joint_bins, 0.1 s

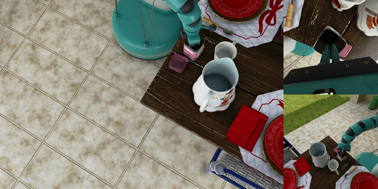R joints -50 32 -14 1 4 -33 129, 334 484 110, 0 6 -100, 76 65 4, 7. Torso joints 559. Camera 933 730 1488, -19 -22 -96, -52 85 -9

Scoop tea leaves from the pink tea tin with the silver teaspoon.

137 127 124 129 134 129 133 1 128
